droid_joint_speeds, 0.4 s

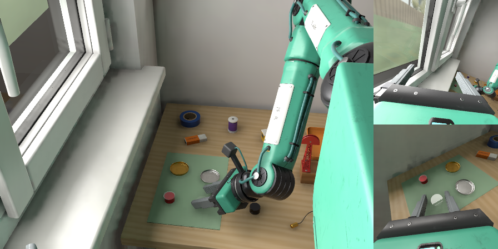R joints 44 85 -117 129 -32 -68 -50, 333 -468 22, 73 -29 -62, -38 -93 -1, 46. L joints 51 49 -60 129 -131 20 24, 520 17 377, 44 -90 -7, -90 -44 6, 110. Torso joints 691. Camera 231 270 800, 14 -79 -60, -99 -16 -3

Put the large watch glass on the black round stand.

[-0.01, -0.02, 0.00, -0.02, -0.01, 0.00, 0.02, 0.58, 0.00, 0.00, 0.00, 0.00, 0.00, 0.00, 0.00, 0.00, 0.000]
